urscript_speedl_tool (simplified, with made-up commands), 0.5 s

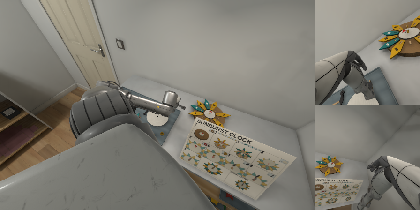R 337 154 128, 0 100 0, 85 0 52, 104, tips 9 -10 133, 25 112 135, 7 113 135, -11 113 131. L 131 676 537, 0 100 0, -43 0 -90, 25, tips 15 -22 122, 17 -79 124, 7 -47 80, -11 -43 71. Base. Head 59 50. Camera 1618, 0 76 64, 100 0 0

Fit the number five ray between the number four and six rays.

right: speedl(in_tool([0.000, -0.001, 0.000, 0.00, 0.00, 0.00]), a=5)
right: rq_move(0)
right: set_thumb([0.000, 0.000, 0.000])
right: set_index([0.000, 0.000, 0.000])
right: set_middle([0.000, 0.000, 0.000])
right: set_ring([0.000, 0.000, 0.000])
left: speedl(in_tool([-0.222, 0.144, 0.013, 0.00, 0.01, -0.96]), a=5)
left: rq_move(194)
left: set_thumb([0.000, 0.000, 0.000])
left: set_index([0.000, 0.000, 0.000])
left: set_middle([0.000, 0.000, 0.000])
left: set_ring([0.000, 0.000, 0.000])
set_base([0.000, 0.000, 0.000])
set_head([0.00, 0.00])
